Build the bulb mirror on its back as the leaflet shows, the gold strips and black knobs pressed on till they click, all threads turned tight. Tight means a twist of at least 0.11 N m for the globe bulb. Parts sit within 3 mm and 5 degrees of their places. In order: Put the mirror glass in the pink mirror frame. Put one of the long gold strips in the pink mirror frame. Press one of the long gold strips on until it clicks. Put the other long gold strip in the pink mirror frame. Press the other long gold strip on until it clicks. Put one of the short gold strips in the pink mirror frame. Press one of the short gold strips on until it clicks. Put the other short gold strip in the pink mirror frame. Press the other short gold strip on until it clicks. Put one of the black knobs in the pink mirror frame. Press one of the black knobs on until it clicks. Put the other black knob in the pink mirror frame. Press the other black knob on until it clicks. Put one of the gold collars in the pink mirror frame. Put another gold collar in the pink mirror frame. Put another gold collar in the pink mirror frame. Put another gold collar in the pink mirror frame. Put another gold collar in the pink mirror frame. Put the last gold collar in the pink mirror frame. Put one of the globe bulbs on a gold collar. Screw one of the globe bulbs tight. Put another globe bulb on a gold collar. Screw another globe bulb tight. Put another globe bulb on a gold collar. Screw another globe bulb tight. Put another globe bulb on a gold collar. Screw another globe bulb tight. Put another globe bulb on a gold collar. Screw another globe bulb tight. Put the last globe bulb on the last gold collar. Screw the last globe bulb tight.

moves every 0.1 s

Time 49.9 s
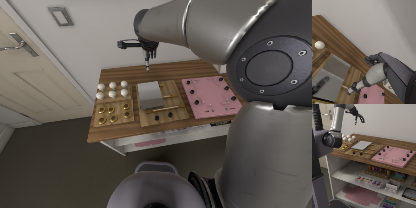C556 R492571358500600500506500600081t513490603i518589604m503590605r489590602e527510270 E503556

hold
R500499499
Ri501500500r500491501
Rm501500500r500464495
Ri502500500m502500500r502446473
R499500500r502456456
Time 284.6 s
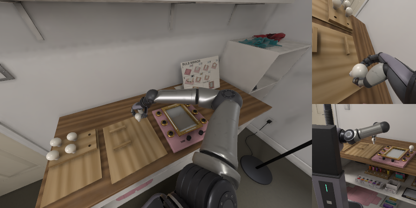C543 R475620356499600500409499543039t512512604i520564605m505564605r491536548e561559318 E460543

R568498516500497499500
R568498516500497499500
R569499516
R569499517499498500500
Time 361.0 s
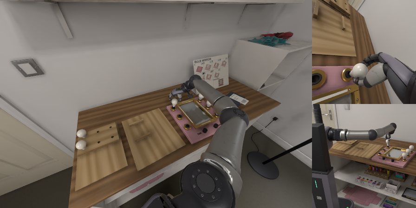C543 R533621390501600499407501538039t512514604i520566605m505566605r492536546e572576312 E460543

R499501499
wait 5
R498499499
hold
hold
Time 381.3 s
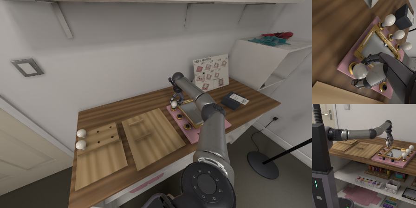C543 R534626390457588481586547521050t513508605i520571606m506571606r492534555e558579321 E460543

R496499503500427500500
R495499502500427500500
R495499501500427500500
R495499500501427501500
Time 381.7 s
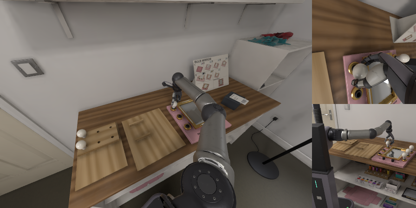C543 R533626391484588455543547577050t513508605i520571606m506571606r492534555e558579321 E460543

R495499499500428501500
R495498498501428500500e501502500
R495499497501428500500
R495499496500427500500
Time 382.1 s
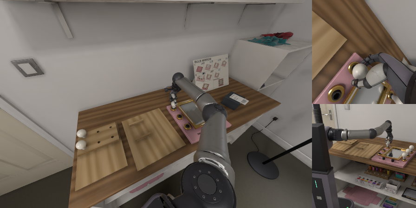C543 R533626390521588458473547584050t513508605i520571606m506571606r492534555e559579321 E460543

R497499496500427500500
R497499495500427500500
R498499495500428500500e499501499
R499499494500428501500e499502500
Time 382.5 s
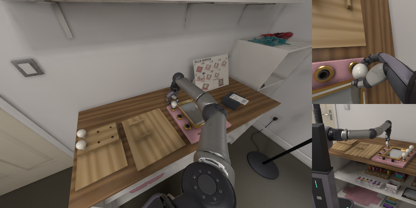C543 R533626390545588486420547538050t513508605i520571606m506571606r492534555e559579321 E460543

R500499494500428501500e499502500
R501499494500427501500e498502501
R502499495500427500500e498501500
R502499495500432500500t500508500i500492500m500495500e497501502
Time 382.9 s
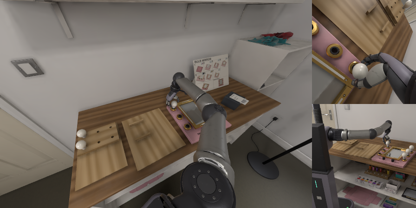C543 R533626390541588523417546468050t513508605i520571606m506571606r492534555e559579321 E460543

R502499496500441500500t500510500i500490500
R501499497500457501500t500505500i500495500m500494500
Rt500499500i499500500m500494500
R499499500500502500500t500501499i499498499m500499499
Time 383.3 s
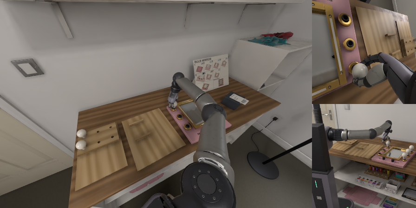C543 R533626390522589540446546430042t513511605i520566606m506566606r492534555e558579321 E460543

R498499501500531499500t500508499i499494499m500497499r500500499
R497499502500553499500t500516498i499491499m500495498r500500497
R496499503501566500500t501518497i499490499m499492498e502502499
R497499504501570500500
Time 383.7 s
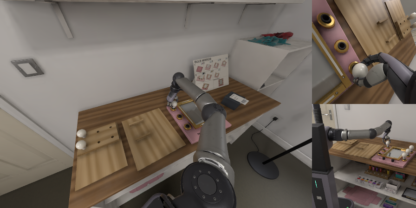C543 R533626390539588526421547460039t512513604i520565606m506566605r492534553e558579321 E460543

R497500504500572500500t501517497i499489498m499491498r500500498
R498499505500572500500m500491498r500500498
R500499505500572500500r500500498
R501499505501572500500
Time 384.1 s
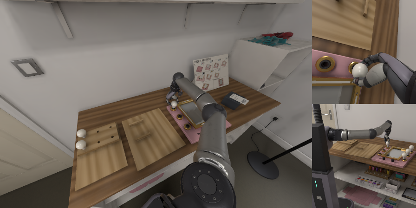C543 R533626390546588490417547529039t512513604i520564605m505565605r492534551e559579321 E460543

R502499504501572500500r500500498e501502499
R503499503501572500500
R504499503500572500500
R504499502500572500500r500501498
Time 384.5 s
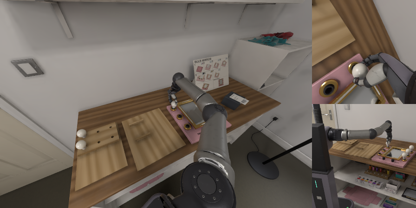C543 R533626391526588460464547581039t512513604i520564605m505565605r492534549e559579321 E460543

R505499501500573500500
R505499500501573499500
R505499498500572499500e498501501
R504499497500572499500e497503502
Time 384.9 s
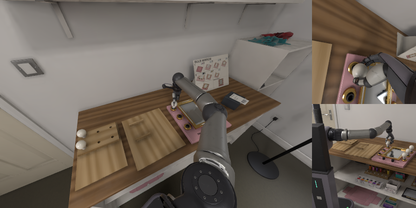C543 R533627391489588454534547581039t512513604i520564605m505565605r492535547e559578321 E460543

R504499496500572500500e498504501
R503499496500572499500t503518496r499501500
R503499495500572499500
R502499494500572499500
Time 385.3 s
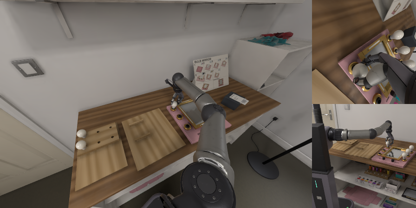C543 R534627390459588476582547532039t512513604i520564605m505565605r491536547e558579321 E460543

R501499494500572499500
R500498494500567499500
R499498494500559500500e499505500
R499498495500544500500e500504499
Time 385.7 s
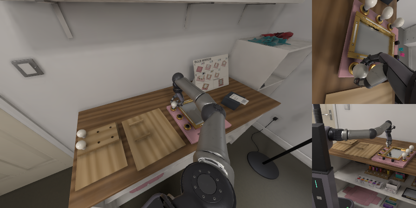C543 R534627390454588510582546467038t509514604i521564605m506566605r491536547e558579321 E460543

R499498496500526500500t508517497
R499498498
R499498499500505500500t512517497
hold
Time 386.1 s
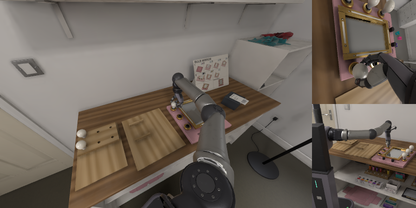C543 R534627390458588520573546450038t507514604i522564605m506565605r491536547e558580321 E460543

Rt513517497i497489498m499491498
hold
Rt510513499i498492499m499493499
R499498499499502500500t502505500i499497500m500498500
Rt498500500i500501500m500501500
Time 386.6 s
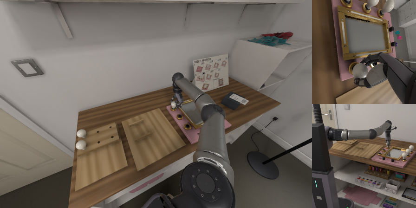C543 R534627390458588521572546449040t509513604i522565606m505566606r491536547e558580321 E460543

R499499498500503500500t498498500i500502500m500502500
R500498498500501500500t499500500i500500499m500500499
R501493498500492500500t499499500i500501500m500500499
R502486499500481500500t500494500i500506500m500505500r500499501
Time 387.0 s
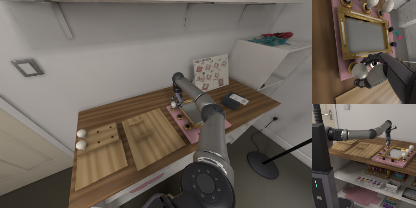C543 R534626390458588519574546451043t507512604i522568605m505568605r491536547e558580321 E460543

R503478500500470500500t503492500i499509500m500509500r500499504
R503474500500463500500t504493500i498507500r501498505
R502471499500460500500t504496500i498503500m500502500r501498505
R500470498501458500500i499500500r500499504
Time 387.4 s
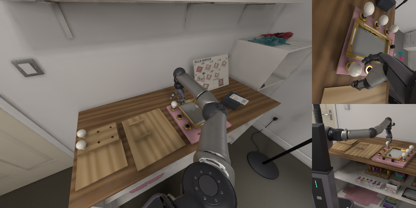C543 R535618389453588501587546484058t511505604i520575605m506575605r492534553e559577321 E460543

R494473495502458499500i500499500r500500503
R486476491503458498500t501500500r500500502
R475481485505458497500
R465486480507458496500r500500501
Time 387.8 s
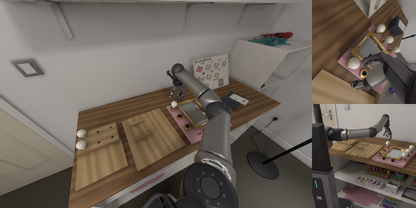C543 R530610386459590483585544528057t512504604i520574605m505574605r492534555e561575320 E460543

R455490475509458496500
R447494471510459496500
R442497468511459496500
R439498467511459496500
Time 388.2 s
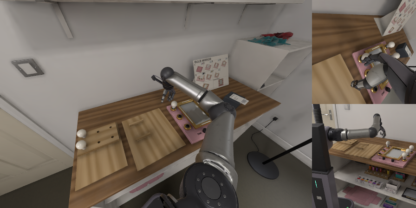C543 R513609377474594478565534568057t512504604i520574605m505574605r492534555e564574318 E460543

R438499466511459496500
R437499465511460496500
R436499464511461496500
R436499464511462496500
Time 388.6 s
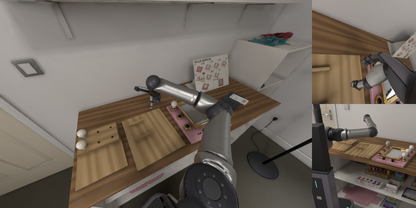C543 R494609366488597481529522593057t512504604i520574605m505574605r492534555e561574320 E460543

R435498464510464497500
R435499463510467497500
R435499463509471498500
R435499463508473498500
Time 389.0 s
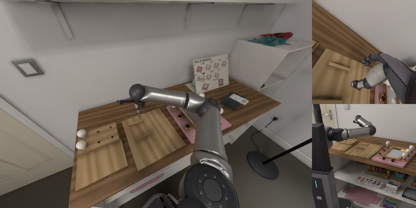C543 R473609355497599490493510599057t512504604i520574605m505574605r492534555e552573324 E460543

R435499463507476498500
R436499463506479499500
R436499463505483499500
R436499464504486500500
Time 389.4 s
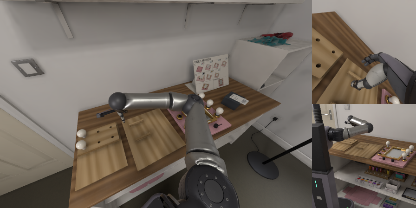C543 R452609344501600496470504595057t512504604i520574605m505574605r492534555e537572328 E460543

R436499464503489500500
R436499464502491500500
R436499464502493500500
R436499463502495501500
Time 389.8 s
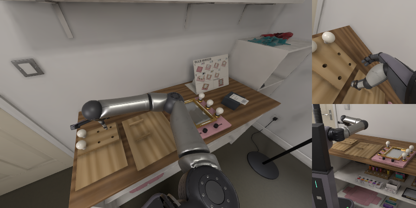C543 R431609333502600498461502592057t512504604i520574605m505574605r492534555e517569328 E460543

R436499463501496501500
R437500463501496501500
R438504464501496501500
R441509466501496501500
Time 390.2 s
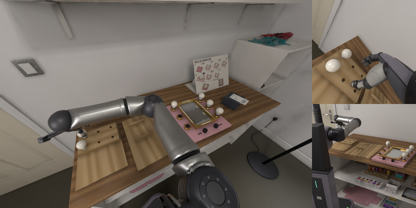C542 R411609321501600499457501590057t512504604i520574605m505574605r492534555e497567322 E460543

R454520473501497501500
R469528481
R485530490
R494525496
